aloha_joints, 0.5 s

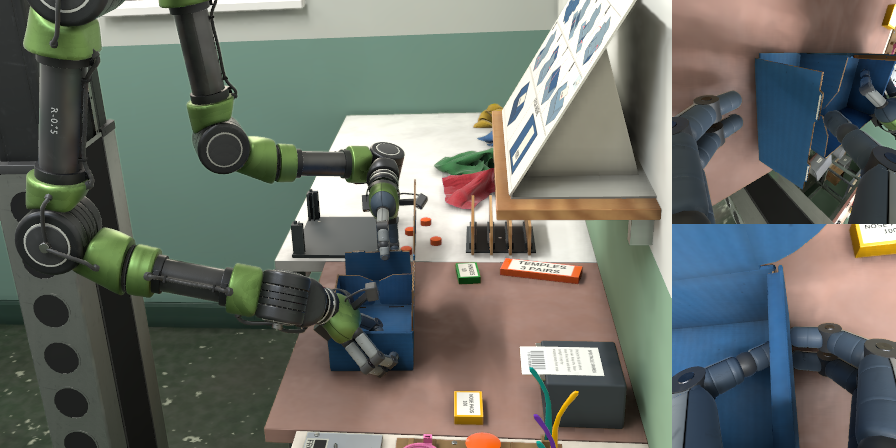R joints -4 -21 97 60 -50 44, 456 -118 18, 69 7 -72, 7 -100 -4, 6, tips 0 -11 129, 12 12 130, -12 12 130. L joints 25 -2 82 78 -108 73, 420 167 63, 9 -66 -75, 0 -75 66, 74, tips 0 46 146, 12 -46 146, -12 -46 146. Torso joints 714. Base. Camera 599 -1331 776, -17 91 -39, 99 15 -7
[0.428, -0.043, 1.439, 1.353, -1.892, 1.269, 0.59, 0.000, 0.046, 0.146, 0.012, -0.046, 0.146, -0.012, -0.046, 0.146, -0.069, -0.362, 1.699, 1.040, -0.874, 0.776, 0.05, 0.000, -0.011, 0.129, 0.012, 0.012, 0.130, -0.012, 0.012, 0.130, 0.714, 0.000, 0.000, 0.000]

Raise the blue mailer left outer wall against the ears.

[0.390, -0.052, 1.421, 1.355, -1.849, 1.250, 0.59, 0.000, 0.046, 0.146, 0.012, -0.045, 0.147, -0.012, -0.045, 0.147, -0.066, -0.362, 1.668, 1.093, -0.853, 0.698, 0.00, 0.000, -0.009, 0.128, 0.012, 0.009, 0.128, -0.012, 0.007, 0.128, 0.713, 0.000, 0.000, 0.000]
